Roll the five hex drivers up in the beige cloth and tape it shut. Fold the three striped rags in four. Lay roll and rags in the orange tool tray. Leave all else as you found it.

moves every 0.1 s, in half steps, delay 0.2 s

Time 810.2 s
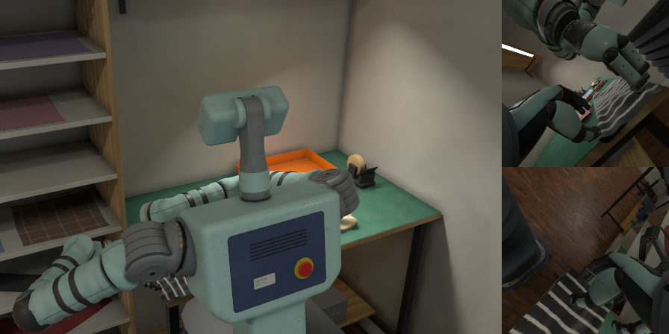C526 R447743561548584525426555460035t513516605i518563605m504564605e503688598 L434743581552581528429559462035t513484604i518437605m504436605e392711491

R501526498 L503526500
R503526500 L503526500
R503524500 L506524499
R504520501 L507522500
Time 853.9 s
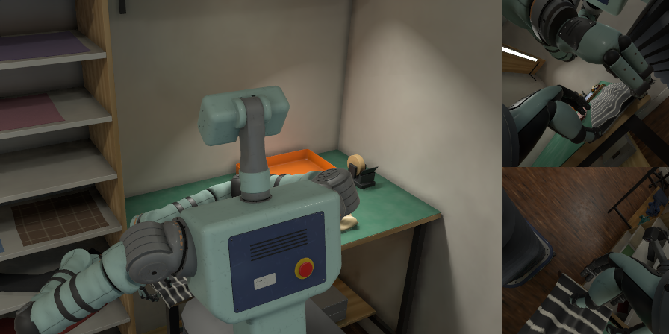C526 R447748557551582527428558461035t513516605i518564605m503564605e501691595 L435748576555579529431562463036t513485604i518437605m503437606e394714486

R503520500 L506516502
R506514502 L509512501
R511508505e509516504 L512504504
R513500506 L513500506
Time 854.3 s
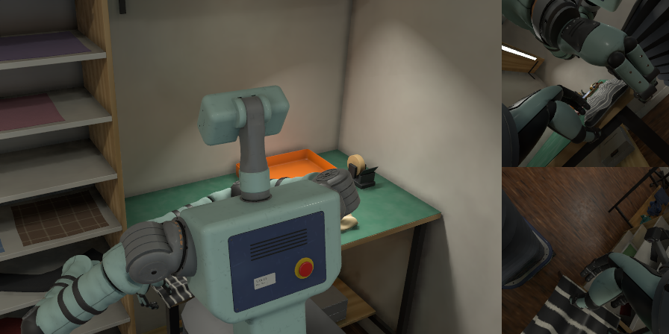C526 R447754557551582528428558461035t513516605i518564605m503564605e502694594 L436753576555579529431562463036t513485604i518437605m503437606e396717487

R514498505 L514496508
R515498506 L515496506
R515498506 L517496504
R514496505 L514494505
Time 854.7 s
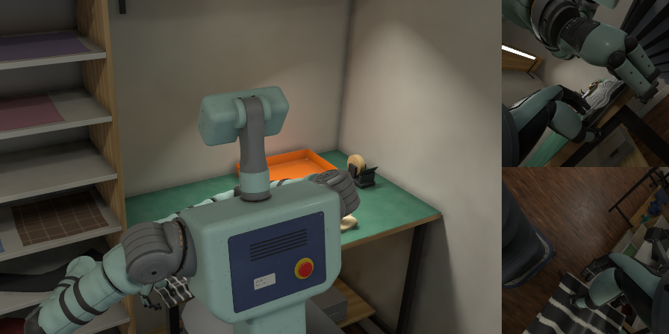C526 R449755558550582528428557461035t513516605i518564605m503564605e504696596 L438754578555579529431562462036t513485604i518437605m503437606e397718488

L509494504
R506498502 L506492502
L503490500
L503490500
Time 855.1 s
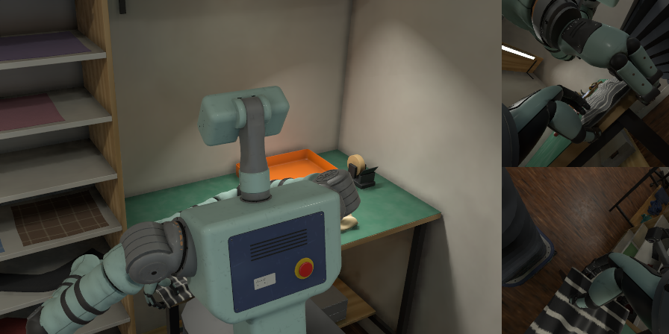C526 R451755559550582528428557461035t513516605i518564605m503564605e506696597 L441753579555579529431562462036t513485604i518437605m503437606e397718489

L503490500
L503492500
L503494500
hold
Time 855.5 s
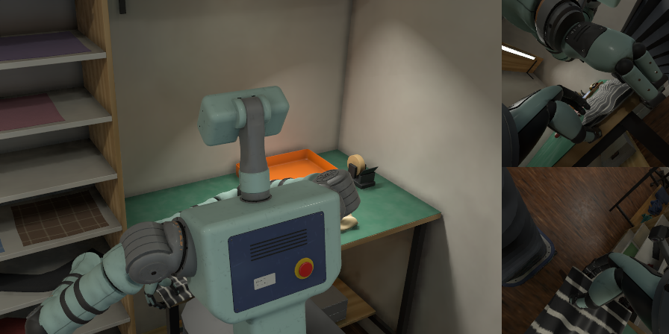C526 R451755559550582528428557461035t513516605i518564605m503564605e506696597 L441752579554579529431562462036t513485604i518437605m503437606e396717489

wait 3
R504496501
L504496501
hold
hold
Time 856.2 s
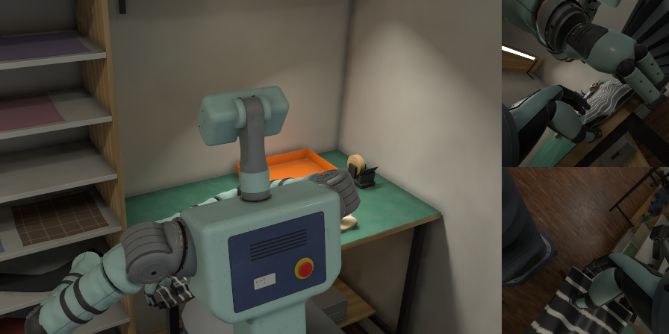C526 R452755559550582528428557461035t513516605i518564605m503564605e506695598 L441751579555579529431562462036t513485604i518437605m503437606e396717489

hold
Lt500495500i500505500m500506500
hold
Lt500495500i500505500m500506500
Lt500501500i500505500m500506500
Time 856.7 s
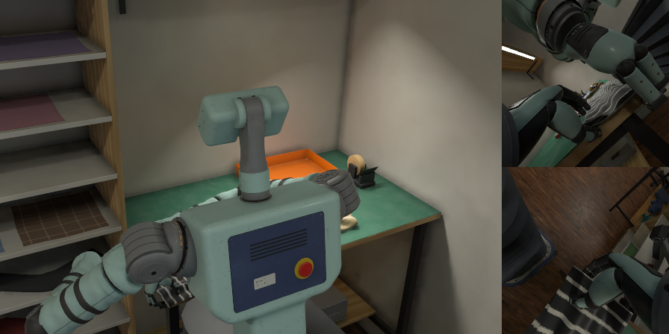C526 R452755559550582528428557461035t513516605i518564605m503564605e506695598 L441751579554579529431562462030t513483605i518440605m503441606e396717489

Li500505500m500506500
Li500505500m500506500
Li500505500m500506500
Li500505500m500506500
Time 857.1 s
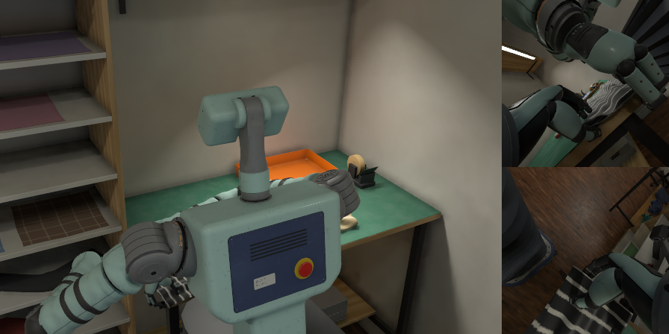C526 R452755559550582528428557461035t513516605i518564605m503564605e506695598 L441751579554579529431562462025t513484605i518446605m503448606e396717489

Li500505500m500506499
Li500505500m500506499
Li500505500m500506500
Li500506500m500505500
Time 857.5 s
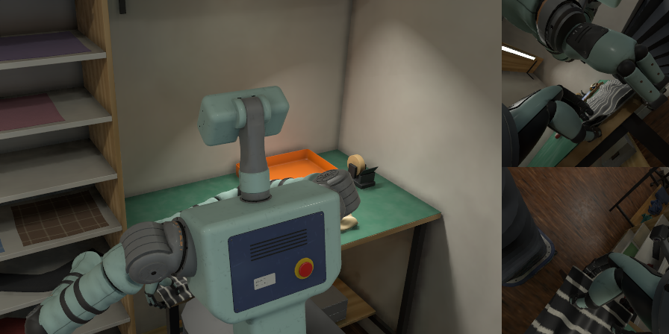C526 R452755559550582528428557461035t513516605i518564605m503564605e506695598 L441751579555579529431562462019t513484605i518451605m503454605e396717489

Li500506500m500505500
Li500507499
Lt500493499i500504498m500501499
Lt501488498i499505498m500502498
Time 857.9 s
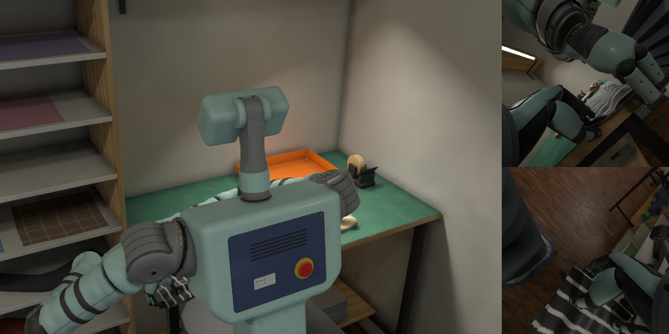C526 R452755559550582528428557461035t513516605i518564605m503564605e506695598 L441751579555579529431562462012t513484605i518459605m503461606e396717489

hold
R503496500 L501496498
R503494500 L501496498t500491499m500502500
L501496498t500491499
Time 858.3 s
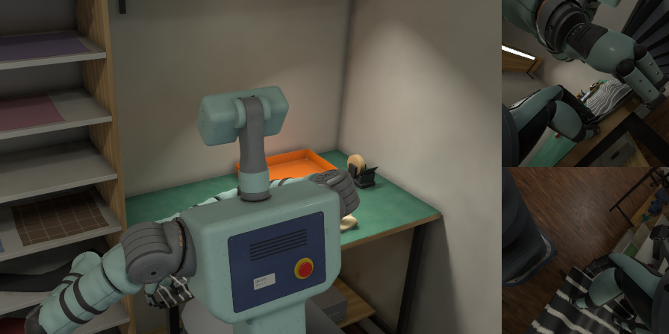C526 R451755559550582528428557461035t513516605i518564605m503564605e506695598 L440752579554579529431562462004t513480604i517463603m503462604e396717489

R503494500 L501496498
R503494500 L500496497t500491498i500502499
R503494500 L500496497
R503494500 L500498497m501502499
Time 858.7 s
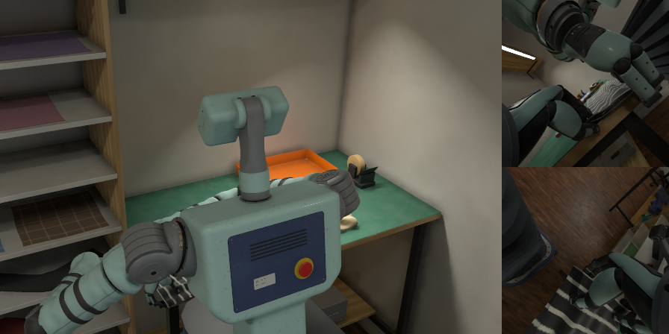C526 R452754559550582528428557461035t513516605i518564605m503564605e506695598 L440751579555579529431562462002t513477604i517463603m503463605e396717489

R503494500 L500498497
R503494500 L500498497
R501494498 L500498497i500503499
R501494498 L498498496t500493499i500504499
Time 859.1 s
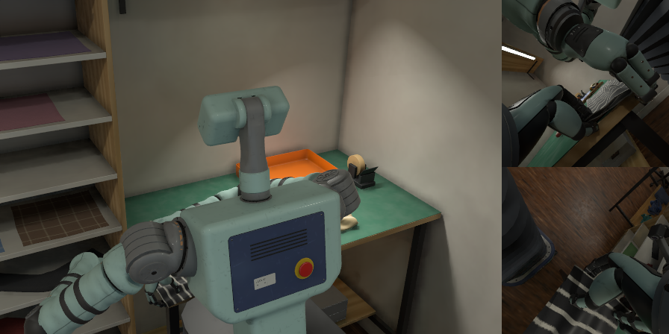C526 R452753559550582528428557461035t513516605i518564605m503564605e506695598 L440751578555579529431562463001t513476604i517462604m504462605e396717488

Lt500492498i499505498m500503498
R503496500 Lt501490497i499506497m500504498
Lt501489497i499507497
Lt501488497i499508497
Lt501487496i498508496
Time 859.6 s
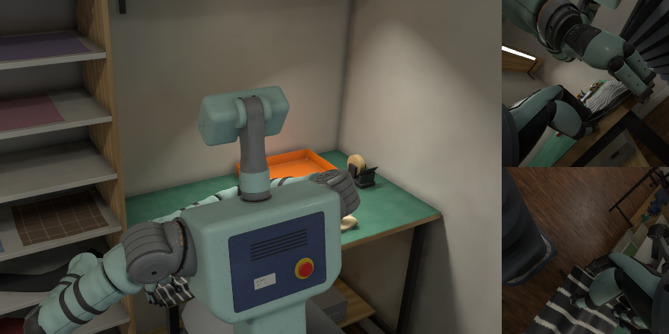C526 R452753559550582528428557461035t513516605i518564605m503564605e506694598 L439751578555579529431562463000t513475604i518462604m503462605e396717488

Lt500485496i497508496m501505498
Lt500484495m501505497
Lt501483495i497509495
hold
L500498500
L496498499i497510495
L491498499502498501500
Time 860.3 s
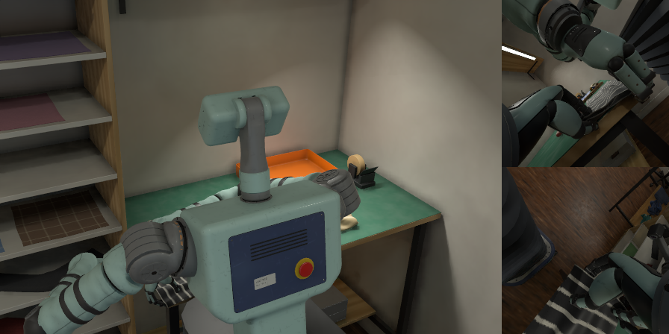C526 R452753559550582528428557461035t513516605i518564605m503564605e506694598 L439751578555579529431562463000t514474604i519462604m502462605e396717488

L490498497
L491498499
L491496499
L491496499
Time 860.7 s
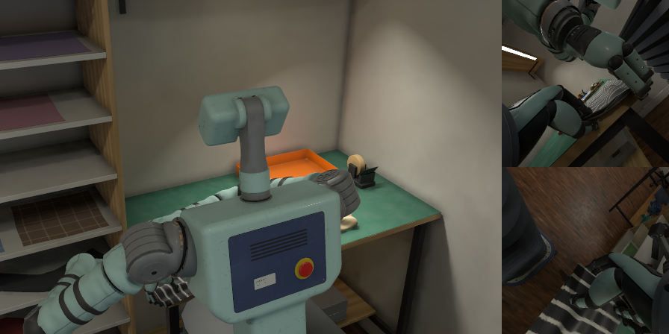C526 R452753559550582528428557461035t513516605i518564605m503564605e506694598 L437751578554579530431562462000t513474604i518462604m502462605e396717487

L491496499
L491496499
L492496497
L494496498
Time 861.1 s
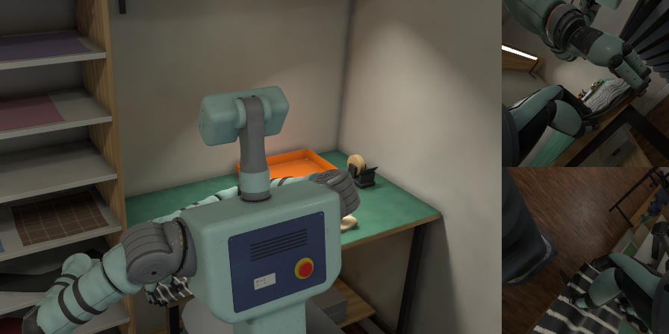C526 R452753559550582528428557461035t513516605i518564605m503564605e506694598 L434751578554579530431562462000t514474604i518462604m502462605e395716487

hold
L501498498
hold
hold
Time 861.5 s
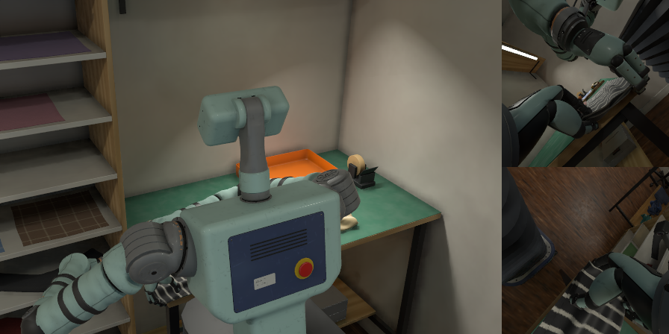C526 R452753559550582528428557461035t513516605i518564605m503564605e506694598 L433751577554579530431562462000t514474604i518462604m502462605e395716487

R501492498 L503496500
R501490498
R501490498
R501488498
R501488498
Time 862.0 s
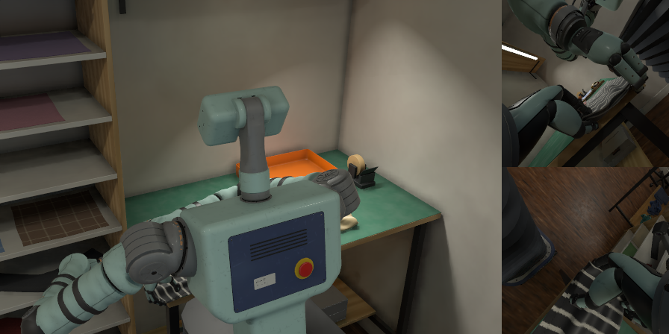C526 R451752559550582528428557461035t513516605i518564605m503564605e505693598 L433751577554579530431562462000t514474604i518462604m502462605e395716487

R503490500
hold
R502496501
hold
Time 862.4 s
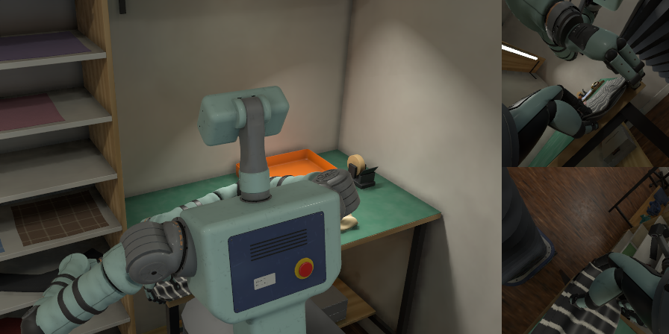C526 R451750559550582528428557461035t513516605i518564605m503564605e505692599 L433751577554579530431562462000t514474604i518462604m502462605e395716487

hold
Rt500505500i500497500m500497500
Rt500507500i500495500m500495500
Ri500495500m500495500
Rt500506500i500495500m500495500
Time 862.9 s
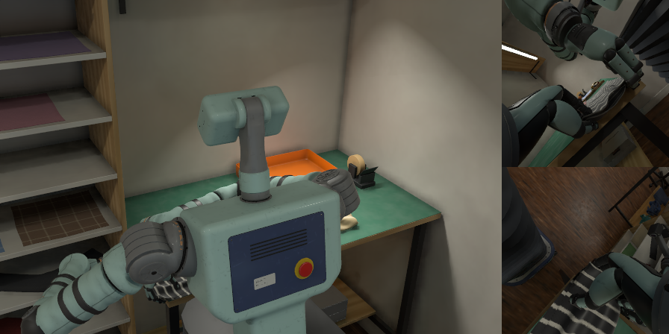C526 R451750559550582528428557461034t513516605i518563605m504563605e505692599 L433751577554579530431562462000t514474604i518462604m502462605e395716487

Rt500505500i500495500m500495500
Rt500505500i500495500m500495500
Rt500505500i500495500m500495500
Rt500505500i500495500m500495500
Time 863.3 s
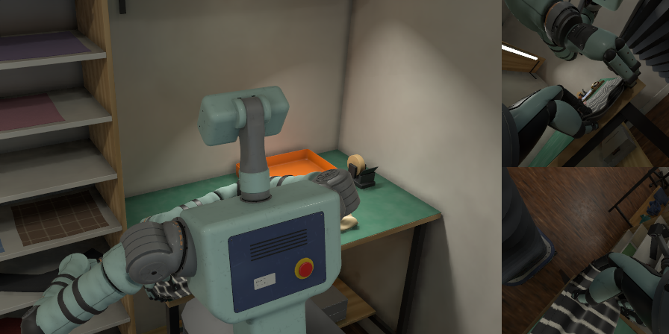C526 R451750559550582528428557461018t513525605i517556605m504556605e505692599 L433751577554579530431562462000t514474604i518462604m502462605e395716487

Rt500506500i500495500m500495500
Rt500506500i500495500m500495500
Rt500506500i500495500m500495500
Rt500506500i500494500m500495500
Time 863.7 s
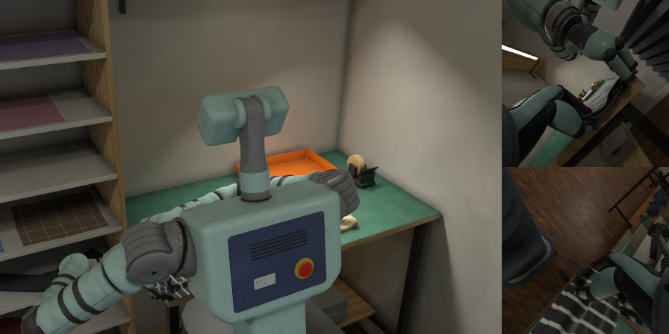C526 R451750559550582528428557461006t513531605i517550605m504550605e505692599 L433751577554579530431562462000t514474604i518462604m502462605e395716487

Rt500506500i500494500m500495500
Rt500507499i500493499m500494500
Rt500506498i500491497m500493499
Ri500495498m500496498
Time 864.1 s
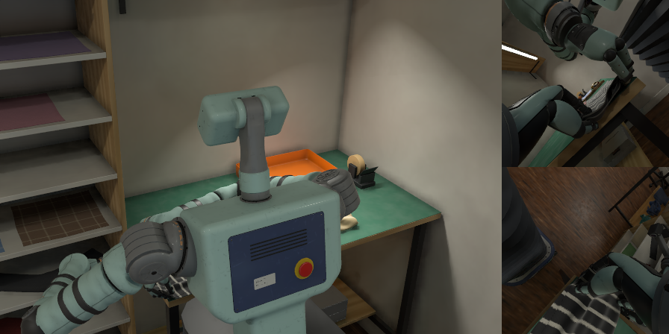C526 R451750559550582528428557461000t513534606i518547607m503545606e505692599 L433751577554579530431562462000t514474604i518462604m502462605e395716487

Rt501515496i499491497m500496497
Rt502522493i498488496m501495497
Rt503525491i498485494m501493496
R501498498
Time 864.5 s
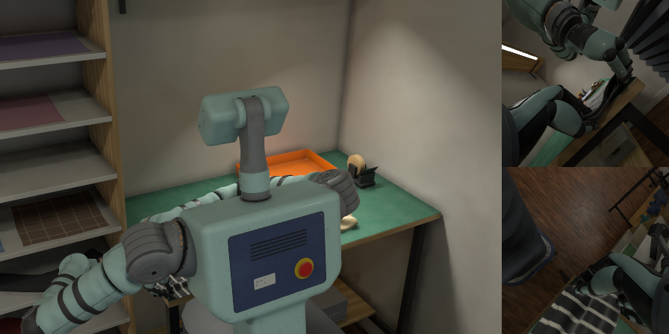C526 R451750559550582528428557461000t512533606i519545606m503544606e505692599 L433751577554579530431562462000t514474604i518462604m502462605e395716487

R500498497t503524491
R500498497
R498498499
R498498499
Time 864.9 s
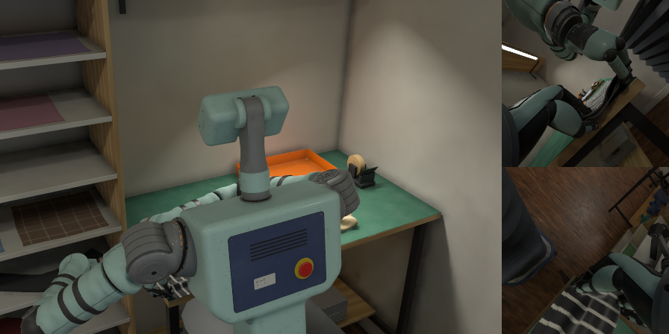C526 R451750559550582527428557461000t512534606i517545606m504544606e505692598 L433751577554579530431562462000t514474604i518462604m502462605e395716487

R498498499
R498498499
R498498499
R498498499
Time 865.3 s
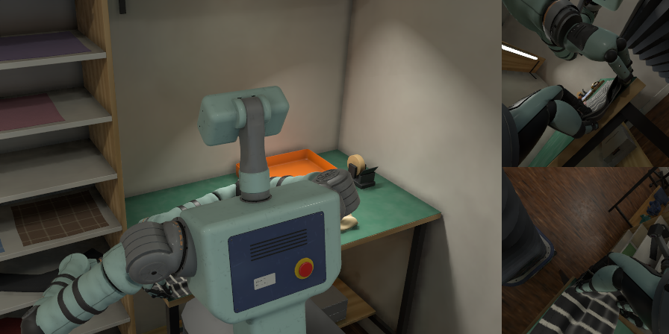C526 R450751559550582528428557461000t512534606i517545606m504544606e504693598 L433751577554579530431562462000t514474604i518462604m502462605e395716487

R498498499
R500498497
R500498497
R498498499
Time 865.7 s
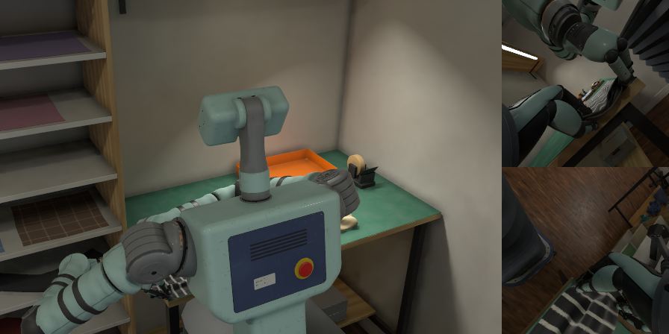C526 R449751559550582528428557461000t512534606i517545606m504544606e504693597 L433751577554579530431562462000t514474604i518462604m502462605e395716487

R497498498
hold
R498498499
R498498499
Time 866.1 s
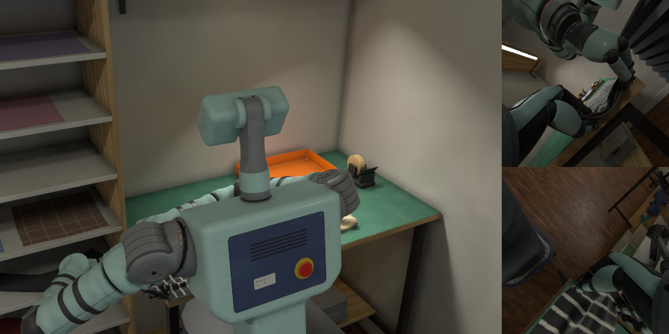C526 R448751559551582527428558461000t512534606i517545606m504544606e503693596 L433751577554579530431562462000t514474604i518462604m502463605e395716487

R498498499
R498498499
R498498499
hold
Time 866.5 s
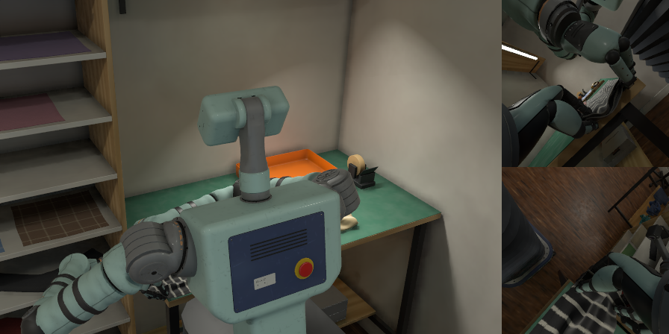C526 R447751558550582527428557461000t512534606i517545606m504544606e503693595 L433751577554579530431562462000t514474604i518462604m502463605e395716487

hold
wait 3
R497496498499500502500 L498494499
R493492495 L492490497
R487488494498500503500 L487488494499500502500
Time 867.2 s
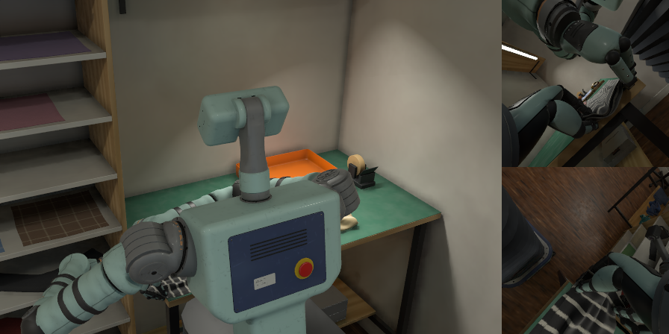C526 R447751558550582527428557461000t512535606i517545606m504544606e502693595 L433751577554579530431562462000t514474604i518462604m502463605e395716487

R481484492 L484484491
R479484492498500503500e485486490 L481482492
R479482492498500506500e484478491 L479482492e500498497
R477480491498500506500e486488488 L477478491e501498496
